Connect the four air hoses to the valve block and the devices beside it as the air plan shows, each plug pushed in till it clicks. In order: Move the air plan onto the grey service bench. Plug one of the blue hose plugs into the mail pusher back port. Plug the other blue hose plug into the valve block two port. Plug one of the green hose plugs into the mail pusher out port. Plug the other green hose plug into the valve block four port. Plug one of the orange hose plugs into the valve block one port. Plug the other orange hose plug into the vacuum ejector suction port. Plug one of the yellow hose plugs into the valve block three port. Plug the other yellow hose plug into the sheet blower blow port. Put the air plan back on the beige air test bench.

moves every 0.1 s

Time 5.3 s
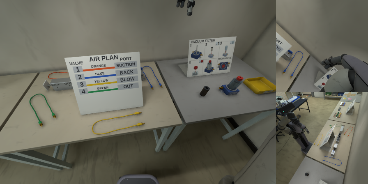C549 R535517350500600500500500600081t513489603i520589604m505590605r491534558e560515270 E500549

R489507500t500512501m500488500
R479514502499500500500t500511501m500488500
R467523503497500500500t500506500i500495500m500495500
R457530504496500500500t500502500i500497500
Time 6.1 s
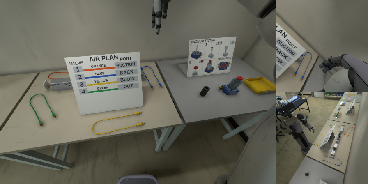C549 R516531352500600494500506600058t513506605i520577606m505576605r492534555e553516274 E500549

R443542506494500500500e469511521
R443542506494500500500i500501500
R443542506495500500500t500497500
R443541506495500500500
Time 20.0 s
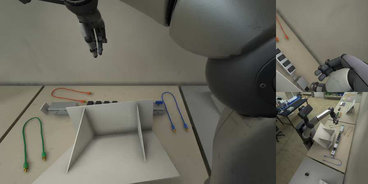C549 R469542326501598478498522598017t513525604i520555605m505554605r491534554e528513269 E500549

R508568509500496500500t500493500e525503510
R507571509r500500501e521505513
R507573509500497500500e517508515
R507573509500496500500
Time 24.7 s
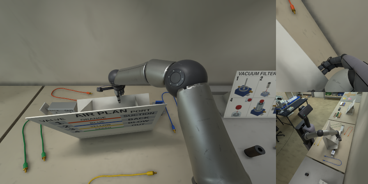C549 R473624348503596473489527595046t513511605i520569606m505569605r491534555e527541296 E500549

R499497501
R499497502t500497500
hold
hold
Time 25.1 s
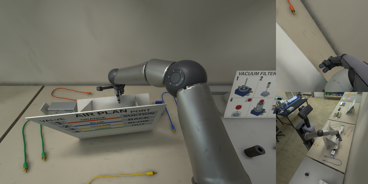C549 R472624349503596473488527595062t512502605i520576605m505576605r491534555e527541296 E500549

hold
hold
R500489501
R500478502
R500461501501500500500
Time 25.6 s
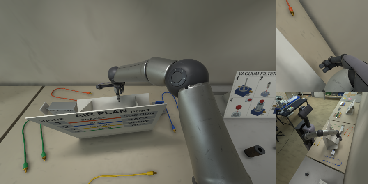C549 R472620349503596473489527595062t512502605i520576605m505576605r491534555e527540295 E500549

R499449497503499500500
R499439491506500501500e511467481
R499433485509499501500e513462475
R499430481510500501500e514460470
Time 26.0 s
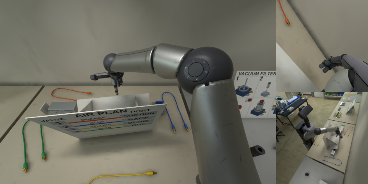C549 R472604348503597478488522597062t512502605i520576605m505576605r491534555e530531290 E500549

R499429478510500501500e513461467
R499430476510500501500e513463465
R498431473511500501500e513466463
R498433471511499501500
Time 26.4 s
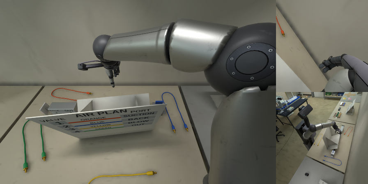C549 R472582341501599490488510599062t512502605i520576605m505576605r491534555e535519279 E500549

R498436469510499501500
R498443469509499501500
R499452471508500501500
R499463476506500501500
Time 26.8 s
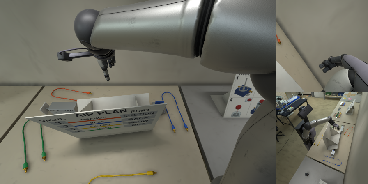C549 R472561331500600502487498599062t512502605i520576605m505576605r491534555e538510267 E500549

R499473481505500501500e509493485
R499483488e507497494
Re505500500
hold
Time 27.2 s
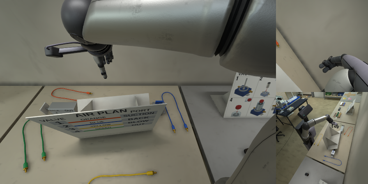C549 R471555327499600505487495599062t512502605i520576605m505576605r491534555e540509263 E500549

hold
hold
B499500500
B491500500
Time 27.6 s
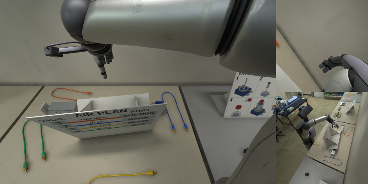C549 R471555327499600505487495599062t512502605i520576605m505576605r491534555e541509264 E500549

R499500499 B477500500
B461501500
B450501501
B444501501
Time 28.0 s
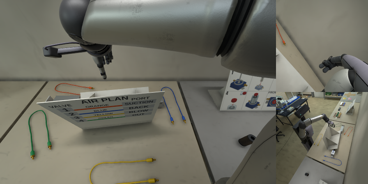C549 R471555327499600505487495599062t512502605i520576605m505576605r491534555e541508266 E500549

B444500500
B451500500
B464500500
B481500500
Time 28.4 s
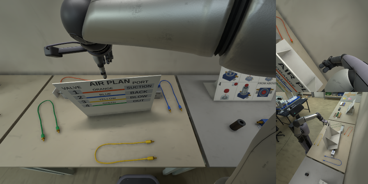C549 R471555328499600506487494599062t512502605i520576605m505576605r491534555e540509267 E500549

hold
hold
hold
hold
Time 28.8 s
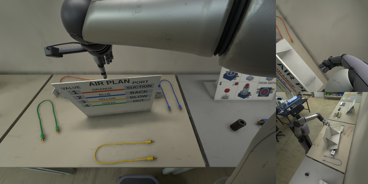C549 R471556327499600505487495599062t512502605i520576605m505576605r491534555e541509263 E500549

hold
hold
hold
hold
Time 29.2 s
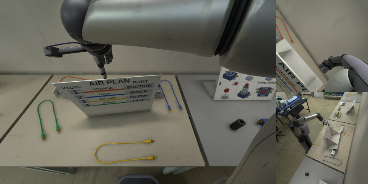C549 R471555327499600505487495599062t512502605i520576605m505576605r491534555e541509264 E500549

hold
hold
R499501499m500499500
R499508500501500500500t500508500i500491500m500491500
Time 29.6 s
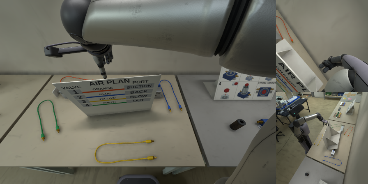C549 R471556327499600505487495599061t512502605i520576605m505576605r491534555e541509264 E500549

R499517502t500502500i500499500m500499500
R499529503502501500500t500507500i500497500m500497500r500500499
R500537505502501500500t500503500i500496500m500495500r501500500
R499541505i500496500m500495500r501500500
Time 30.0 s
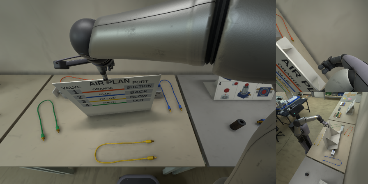C549 R471565329499600507488493599049t513509605i520571606m505570605r492534555e539509264 E500549

R499539505t500503500i500496500m500495500r500500501e491503507
R499533504t500504500i500496500m500497500e492504507
R499525504e494503506
R500515502t500502500i500498500e495502503
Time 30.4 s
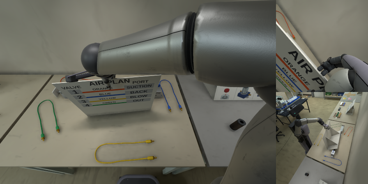C549 R471574330499600507488493599042t513512605i520567606m505566605r492534556e536510266 E500549

Rt500506499i500497499m500496499r500500498e497501502
Rt500502500i500499500m500499500r500500499
Rt500501500m500501500
R499500500t500498500m500502500r500500501
Rm500501500
Rt500505500i500495500m500495500
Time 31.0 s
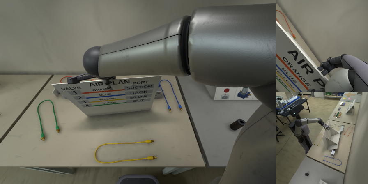C549 R471576330499600507488492599039t513513604i520565606m505565605r492534555e536510266 E500549

Rt500505500m500495500
Ri500495500
Rt500504500i500494500m500495500
Rt500504500i500494500m500495500
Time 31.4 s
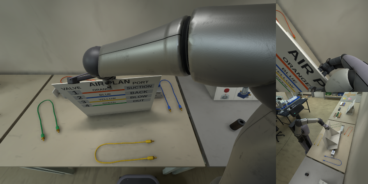C549 R471576330499600507488492599027t513519605i520558606m505559605r492534556e536510266 E500549

Rt500504500i500494500
Rt500504500i500494500m500495500
Rt500504500i500494500m500495500
Rt500504500i500494500m500495500
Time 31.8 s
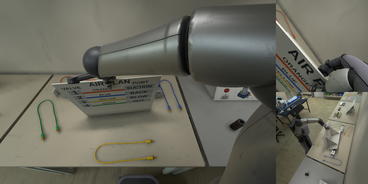C549 R471576330499600507488492599016t513524605i520551606m505553605r492534556e536510266 E500549

Rt500504500i500494500m500495500
Rt500505500i500494500m500495500
Rt500505500i500493500m500495500
Rt500503500m500495500
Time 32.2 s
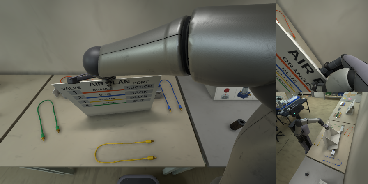C549 R471576330499600507488492599007t513527605i520545606m505548605r492534556e536510266 E500549

Rt500500499m500495500
Rm500495500
Rt500506498i499498499m500499499r500500499
Rt501511497i499496498m500499498r500500498
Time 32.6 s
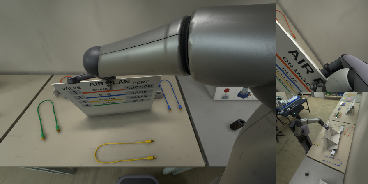C549 R471576330499600507488493599002t513527604i519541605m505543605r492534555e536510266 E500549

Rt501514497i499495498m500498498r500500497
hold
Rr500500498
Rt501512496r500500498
R499500500501500500500r500500498
Rr500500498
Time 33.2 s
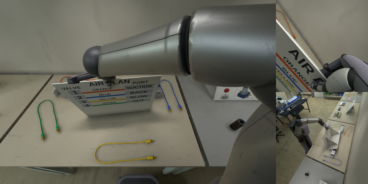C549 R471576330499600507488493599000t513529605i520541605m505542604r491535553e536510266 E500549

Ri498495498r500500498
Rt501514495i498494497m500498498r500500498
Rt502520492i497490496m499495497r500500498
R499499500t502520492r500500498
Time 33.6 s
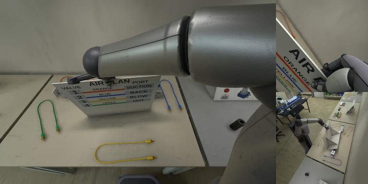C549 R471576330499600508488492599000t513531604i522541605m505542603r491536550e535510266 E500549

R499498499t502520492i495489495m499494497r500501498
R499498499t502521492r500501498
Rt502521491r500501498
hold
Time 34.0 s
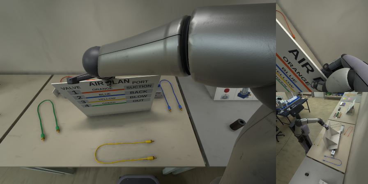C549 R471576330499600508488492599000t513530604i522540605m504541603r491537548e536510266 E500549

hold
hold
R500498500498500500500i494488494m500495497
R500497500496500499500
